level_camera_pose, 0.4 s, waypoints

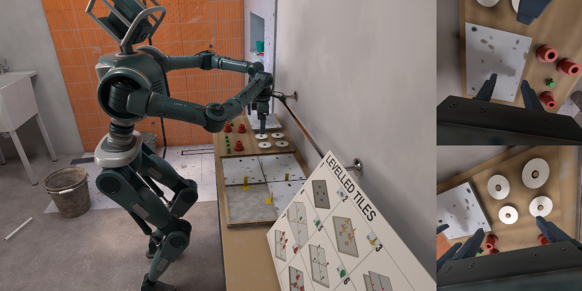R 160 548 1237, -1 99 15, -3 15 -99, 110. L 155 556 1402, 1 100 -1, -100 1 -3, 52. Base. Camera 635, -2 46 89, 100 5 0
R540637559499599515497515401110 L539639601501600499400501497052 B500500500

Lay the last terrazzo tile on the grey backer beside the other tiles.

B498553507
